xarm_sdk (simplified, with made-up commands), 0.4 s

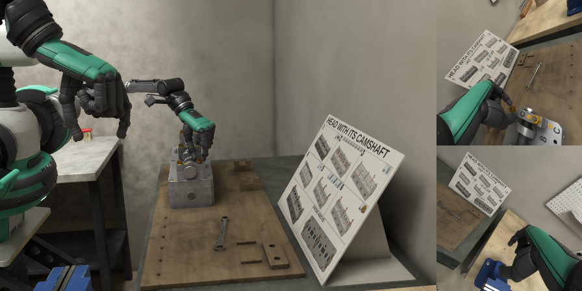R 348 -347 1215, 0 0 -100, 100 1 0, 30, tips 15 16 125, 15 78 126, 6 44 74, -10 40 66, -22 39 59. L 492 177 1014, 3 -4 -100, -72 69 -5, 8, tips 16 -31 125, 15 -63 125, 7 -45 63, -10 -42 56, -22 -41 51. Base. Camera 492 -944 1341, 5 97 -26, 100 -6 -5
right.set_servo_cartesian([348.0, -346.6, 1214.9, -179.9, 0.2, 90.5])
right.set_gripper_position(268)
right.move_thumb(14.7, 15.5, 124.6)
right.move_index(15.0, 77.8, 125.7)
right.move_middle(6.2, 43.7, 73.9)
right.move_ring(-9.8, 40.2, 65.8)
right.move_little(-21.5, 39.2, 59.5)
left.set_servo_cartesian([491.6, 176.9, 1013.6, -177.4, -0.3, -133.7])
left.set_gripper_position(73)
left.move_thumb(16.3, -30.7, 125.0)
left.move_index(15.3, -62.7, 124.9)
left.move_middle(6.7, -45.1, 63.2)
left.move_ring(-10.4, -42.3, 56.2)
left.move_little(-21.8, -41.4, 51.2)
base.move(0.0, 0.0, 0.0)

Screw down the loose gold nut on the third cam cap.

right.set_servo_cartesian([347.7, -346.6, 1215.3, -180.0, 0.2, 90.5])
right.set_gripper_position(269)
right.move_thumb(14.7, 15.6, 124.6)
right.move_middle(6.1, 44.0, 74.1)
right.move_ring(-9.8, 40.2, 66.0)
right.move_little(-21.4, 39.3, 59.5)
left.set_servo_cartesian([491.5, 177.1, 1014.6, -177.0, 0.1, -87.2])
left.set_gripper_position(72)
left.move_thumb(15.3, -30.8, 124.0)
left.move_index(15.2, -62.7, 125.2)
left.move_middle(6.7, -44.1, 70.5)
left.move_ring(-10.4, -42.0, 62.2)
left.move_little(-20.8, -39.3, 56.4)
base.move(0.1, 0.1, 0.0)
